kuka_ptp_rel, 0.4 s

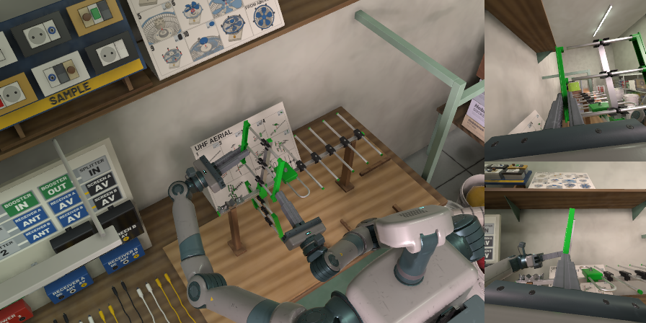R joints 39 2 -79 130 -66 -99 -120, 524 48 374, 97 -4 25, 0 -99 -17, 0. L joints 57 22 -35 63 138 -69 -77, 747 44 377, 0 -98 18, -100 0 0, 12. Torso joints 752. Base. Camera -243 571 1666, 57 -30 -77, -53 -85 -6

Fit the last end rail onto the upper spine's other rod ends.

R: PTP_REL {A1 -0.18, A2 0.11, A3 0.43, A4 -0.34, A5 0.21, A6 0.57, A7 0.26}
L: PTP_REL {A1 0.04, A2 -0.06, A3 0.00, A4 -0.22, A5 0.01, A6 -0.10, A7 -0.07}
L: GRIP(0.4)
